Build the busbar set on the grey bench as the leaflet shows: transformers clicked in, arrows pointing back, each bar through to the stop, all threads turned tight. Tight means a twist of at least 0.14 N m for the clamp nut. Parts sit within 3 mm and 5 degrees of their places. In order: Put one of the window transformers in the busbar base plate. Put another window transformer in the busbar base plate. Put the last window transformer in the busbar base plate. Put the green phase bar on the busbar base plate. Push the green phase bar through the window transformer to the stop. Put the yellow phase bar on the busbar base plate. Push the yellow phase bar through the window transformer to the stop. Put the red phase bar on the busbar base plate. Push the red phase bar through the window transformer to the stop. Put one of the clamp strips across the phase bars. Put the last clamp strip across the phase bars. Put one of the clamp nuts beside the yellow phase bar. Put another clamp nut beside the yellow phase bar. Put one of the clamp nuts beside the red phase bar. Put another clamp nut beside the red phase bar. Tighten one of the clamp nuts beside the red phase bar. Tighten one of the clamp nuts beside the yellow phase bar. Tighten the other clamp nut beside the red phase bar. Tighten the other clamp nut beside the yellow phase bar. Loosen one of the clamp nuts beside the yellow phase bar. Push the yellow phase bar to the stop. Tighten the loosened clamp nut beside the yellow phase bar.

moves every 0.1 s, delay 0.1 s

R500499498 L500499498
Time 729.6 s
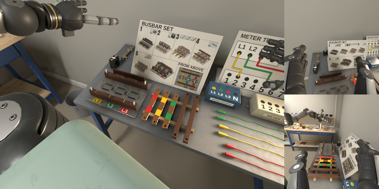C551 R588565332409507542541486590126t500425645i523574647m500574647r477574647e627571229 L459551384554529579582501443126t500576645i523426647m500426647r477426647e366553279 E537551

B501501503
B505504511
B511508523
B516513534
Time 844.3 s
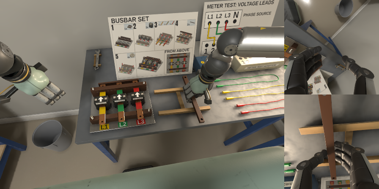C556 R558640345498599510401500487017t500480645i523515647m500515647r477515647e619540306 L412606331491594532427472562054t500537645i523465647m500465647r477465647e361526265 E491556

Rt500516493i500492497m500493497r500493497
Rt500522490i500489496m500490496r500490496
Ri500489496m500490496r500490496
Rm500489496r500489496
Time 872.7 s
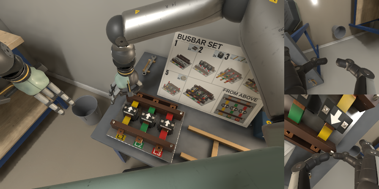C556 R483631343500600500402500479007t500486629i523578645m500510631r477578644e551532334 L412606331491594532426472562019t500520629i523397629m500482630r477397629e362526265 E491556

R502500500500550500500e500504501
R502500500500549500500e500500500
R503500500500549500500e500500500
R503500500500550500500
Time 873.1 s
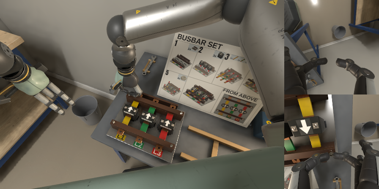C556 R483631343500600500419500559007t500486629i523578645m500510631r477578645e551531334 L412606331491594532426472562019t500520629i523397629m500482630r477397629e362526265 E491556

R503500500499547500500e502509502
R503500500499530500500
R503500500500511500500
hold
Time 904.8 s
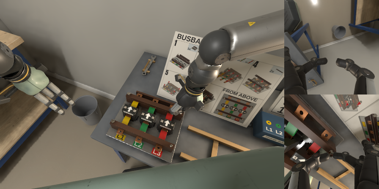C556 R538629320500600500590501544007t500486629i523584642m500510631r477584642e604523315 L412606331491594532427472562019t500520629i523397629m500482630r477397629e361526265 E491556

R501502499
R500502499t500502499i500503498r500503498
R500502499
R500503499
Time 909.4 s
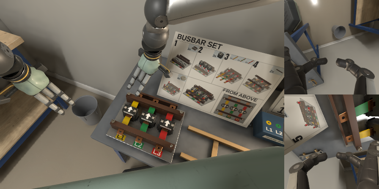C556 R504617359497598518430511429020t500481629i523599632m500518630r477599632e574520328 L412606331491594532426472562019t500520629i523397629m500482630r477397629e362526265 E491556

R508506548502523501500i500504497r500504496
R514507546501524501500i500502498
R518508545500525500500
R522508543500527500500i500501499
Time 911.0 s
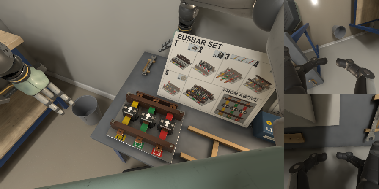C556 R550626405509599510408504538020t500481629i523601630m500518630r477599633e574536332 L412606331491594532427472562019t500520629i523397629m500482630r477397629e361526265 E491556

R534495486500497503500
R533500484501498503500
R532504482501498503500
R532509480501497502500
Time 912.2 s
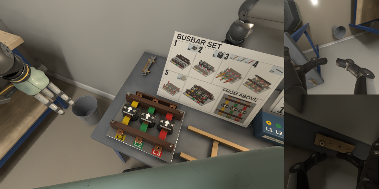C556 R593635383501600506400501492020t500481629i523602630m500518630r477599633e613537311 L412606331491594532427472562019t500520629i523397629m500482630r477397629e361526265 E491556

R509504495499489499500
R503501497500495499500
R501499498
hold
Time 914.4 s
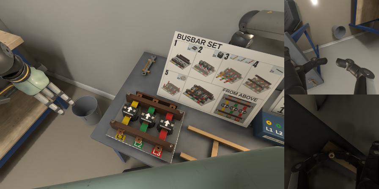C556 R599646380500600501405500470012t500484629i523601631m500514630r477599633e613543313 L412606331491594532427472562019t500520629i523397629m500482630r477397629e361526265 E491556

Rt500499500m500499500
Rt500500498i500501499m500497498r500503497
Rt500502497i500497502m500495496r500499501
Ri500494505m500496497r500496503
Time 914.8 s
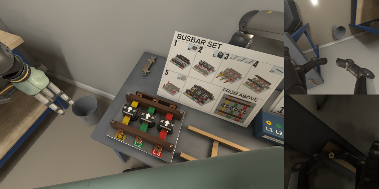C556 R599646380500600501405500469010t500484629i523600631m500512630r477598633e613543313 L412606331491594532427472562019t500520629i523397629m500482630r477397629e361526265 E491556

Rt500503499i500495504m500496499r500496503
R499498499t500503499i500496503m500495498r500496503
R498491499500501500500i500497502r500494504
R497484500500503500500t500504499i500497502r500494504
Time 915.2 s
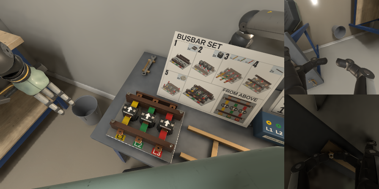C556 R599645380500600501405500470008t500485628i523592638m500511630r477593637e613543313 L412606331491594532427472562019t500520629i523397629m500482630r477397629e361526265 E491556

R496482500500505500500t500503499m500497499r500495503
R494485500500505500500t500502500i500502498m500498500
R496491499500504500500i500505496r500499500
Ri500507495
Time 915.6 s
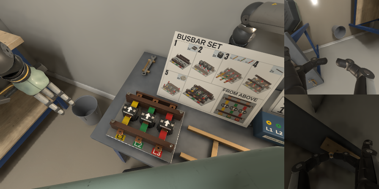C556 R597639381500600501403500476007t500486629i523587641m500511630r477587641e613540312 L412606331491594532427472562019t500520629i523397629m500482630r477397629e361526265 E491556

R500499499t500502499i500508494m500497499r500502499
hold
Rr500502499
hold
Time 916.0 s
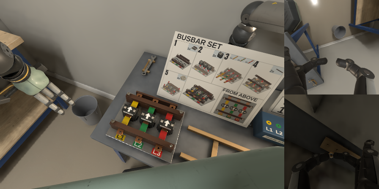C556 R597639381500600501403500477007t500486629i523590639m500511631r477589639e613540312 L412606331491594532427472562019t500520629i523397629m500482630r477397629e361526265 E491556

R497498499501501500500
R488493503503511500500
R477487508504522500500
R468484513505527502500
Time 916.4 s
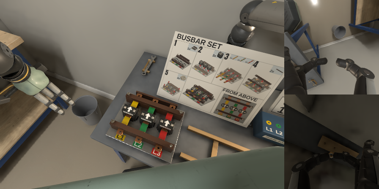C556 R592636383501600505400501493007t500486629i523590639m500511631r477590639e612540313 L412606331491594532427472562019t500520629i523397629m500482630r477397629e361526265 E491556

R463483517506526503500
R464482518504521502500t500503499m500496498r500499500
R464482519501516502500i500503497m500495497r500498501
R465484519498512501500t500504498i500502498m500494497r500496502
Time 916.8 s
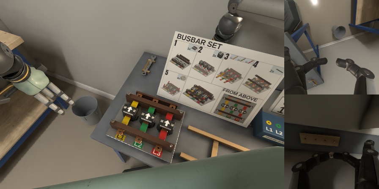C556 R578630390500599510403498523007t500486629i523590639m500511631r477589639e608539316 L412606331491594532427472562019t500520629i523397629m500482630r477397629e361526265 E491556

R465487517497509500500t500503499m500496498r500496502e456490526
R466491516497507498500t500502499i500505496m500497499r500499500e452489524
R466493515498506497500i500507495r500502499
R465498514499505497500m500497498r500504498
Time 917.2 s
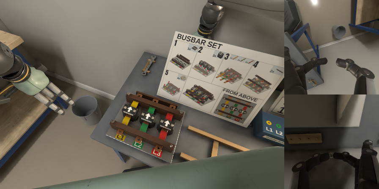C556 R563625398503600506407500536007t500486629i523588640m500511631r477586641e592535326 L412606331491594532427472562019t500520629i523397629m500482630r477397629e361526265 E491556

R466503512499504496500
R465506512500502496500
R464508511502501495500
R462507511503498495500i500503497r500501499
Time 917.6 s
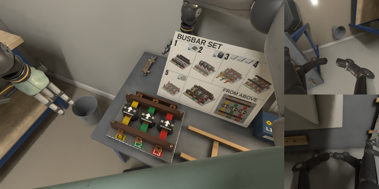C556 R548627404508600505409506541007t500486629i523592638m500511630r477589639e572538333 L412606331491594532426472562019t500520629i523397629m500482630r477397629e361526265 E491556

R460505509503494496500
R457498501503486498500
R455492491504479499500
R460488481503475499500e502481497
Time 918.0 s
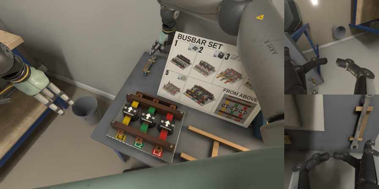C556 R530628407512599510404509527007t500486629i523591639m500511630r477590638e555540335 L412606331491594532426472562019t500520629i523397629m500482630r477397629e362526265 E491556

R464487473502474499500
R468488467502473499500
R471488463501471500500
R474489457501467500500t500503498m500496498
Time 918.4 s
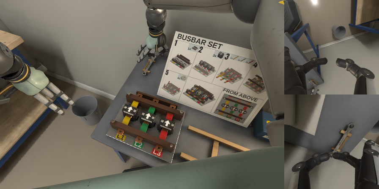C556 R514623395509598518401511488007t500486629i523591639m500511630r477590638e559532334 L412606331491594532426472562019t500520629i523397629m500482630r477397629e361526265 E491556

R477488452501464499500i500504497r500498501
R480489446501459498500i500503498m500495498r500496502e515481493
R483490443500455496500t500504498i500502499m500494497r500496503
R488491444499452494500i500499500r500496503
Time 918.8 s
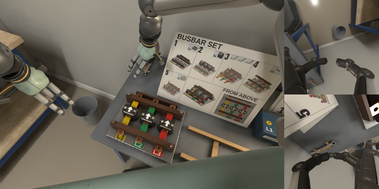C556 R504619374499598522425514436007t500486629i523592638m500511631r477588639e567524331 L412606331491594532426472562019t500520629i523397629m500482630r477397629e361526265 E491556

R492492446499451493500i500498501r500495503
R497494450498450493500i500497502r500493503
R502495454498451492500i500494504r500494503
R506496457498451492500
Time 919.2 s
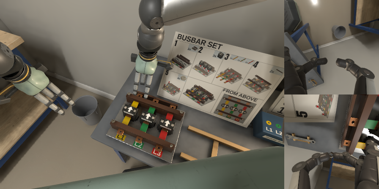C556 R500616352495598518490518402007t500486629i523590639m500511631r477581643e571517328 L412606331491594532426472562019t500520629i523397629m500482630r477397629e361526265 E491556

R508497459497450492500
R510498462496451493500
R512498464496451493500e505491494
R514499465496450494500r500499501e504490493
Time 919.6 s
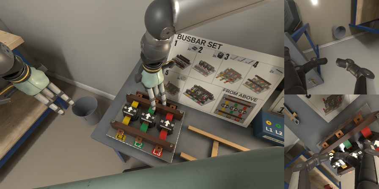C556 R504615335496599510560511421007t500486629i523585643m500511631r477579645e574513325 L412606331491594532426472562019t500520629i523397629m500482630r477397629e361526265 E491556

R515499466496452495500
R513499472496459496500
R510499479496469497500
R506499487497481498500
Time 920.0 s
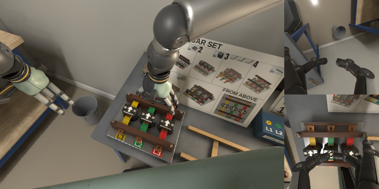C556 R509615322499600502597502474007t500486629i523585643m500511631r477578645e576509323 L412606331491594532426472562019t500520629i523397629m500482630r477397629e361526266 E491556

R504500493498490499500i500501499m500495497r500501499
Rt500502498i500503498m500497498r500503498
Ri500504497r500507496
R501499499r500508495
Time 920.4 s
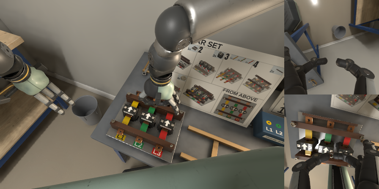C556 R510615320500600500599500487007t500486629i523587641m500511630r477581644e577509322 L412606331491594532426472562019t500520629i523397629m500482630r477397629e361526265 E491556

Rt500502499r500508496
hold
Ri500502499r500504498
hold
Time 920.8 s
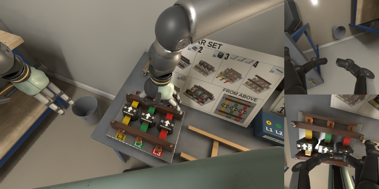C556 R510615320500600500599500487007t500486629i523588640m500511630r477589639e577509322 L412606331491594532426472562019t500520629i523397629m500482630r477397629e361526265 E491556

R502500499
hold
hold
hold
B499501497
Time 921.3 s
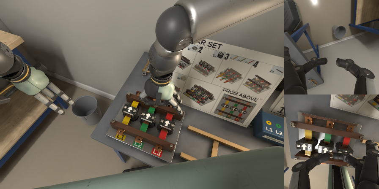C556 R511615319500600500599500487007t500486629i523590639m500511630r477590639e577509322 L412606331491594532426472562019t500520629i523397629m500482630r477397629e361526265 E491556

B497505486
B493512471
B490518457
B488523446
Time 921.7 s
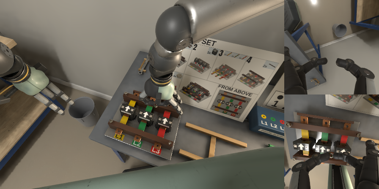C556 R510615319500600500599500487007t500486629i523590639m500511630r477590639e576509323 L412606331491594532427472562019t500520629i523397629m500482630r477397629e361526263 E491556

B486526436
B485529429
B485530427
B485529430
